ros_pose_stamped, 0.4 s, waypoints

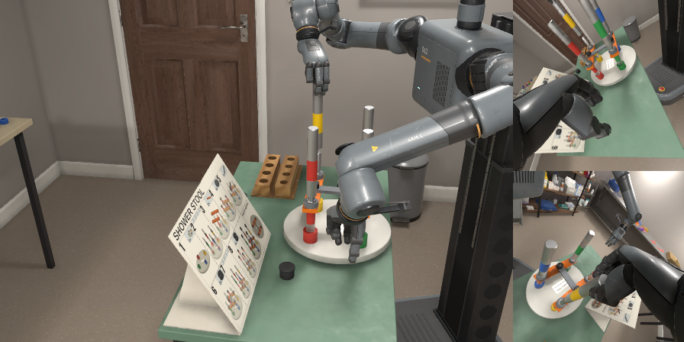R 426 -86 428, -2 1 -100, -1 100 1, 20, tips 17 29 123, 25 64 124, 6 66 124, -14 43 57. L 480 401 232, 0 0 -100, -1 100 0, 49, tips 17 -14 124, 26 -79 125, 6 -80 124, -13 -41 67. Base. Camera 800 1314 916, -12 -88 -46, -99 15 -3
right_pose: {position: {x: 0.4256, y: -0.0864, z: 0.4282}, orientation: {x: 0.005, y: -1.000, z: -0.005, w: 0.008}}
right_gripper: {position: 0.0196}
right_thumb: {thumb_x: 0.0167, thumb_y: 0.0288, thumb_z: 0.1230}
right_index: {index_x: 0.0251, index_y: 0.0640, index_z: 0.1241}
right_middle: {middle_x: 0.0056, middle_y: 0.0659, middle_z: 0.1243}
right_ring: {ring_x: -0.0135, ring_y: 0.0428, ring_z: 0.0568}
left_pose: {position: {x: 0.4802, y: 0.4006, z: 0.2319}, orientation: {x: 0.005, y: -1.000, z: -0.001, w: 0.000}}
left_gripper: {position: 0.0488}
left_thumb: {thumb_x: 0.0166, thumb_y: -0.0142, thumb_z: 0.1236}
left_index: {index_x: 0.0265, index_y: -0.0793, index_z: 0.1249}
left_middle: {middle_x: 0.0056, middle_y: -0.0795, middle_z: 0.1243}
left_ring: {ring_x: -0.0131, ring_y: -0.0406, ring_z: 0.0668}
base: {forward: 0.0000, left: 0.0000, turn_left: 0.000}

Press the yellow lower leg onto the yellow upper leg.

right_pose: {position: {x: 0.4243, y: -0.0865, z: 0.4198}, orientation: {x: 0.005, y: -1.000, z: -0.006, w: 0.008}}
right_gripper: {position: 0.0044}
right_thumb: {thumb_x: 0.0207, thumb_y: 0.0583, thumb_z: 0.1119}
right_index: {index_x: 0.0241, index_y: 0.0482, index_z: 0.1182}
right_middle: {middle_x: 0.0056, middle_y: 0.0498, middle_z: 0.1173}
right_ring: {ring_x: -0.0134, ring_y: 0.0424, ring_z: 0.0568}
left_pose: {position: {x: 0.4804, y: 0.4007, z: 0.2320}, orientation: {x: 0.005, y: -1.000, z: -0.001, w: 0.000}}
left_gripper: {position: 0.0487}
left_thumb: {thumb_x: 0.0168, thumb_y: -0.0144, thumb_z: 0.1235}
left_index: {index_x: 0.0264, index_y: -0.0790, index_z: 0.1250}
left_middle: {middle_x: 0.0056, middle_y: -0.0796, middle_z: 0.1242}
left_ring: {ring_x: -0.0134, ring_y: -0.0404, ring_z: 0.0665}
base: {forward: 0.0001, left: 0.0000, turn_left: 0.000}
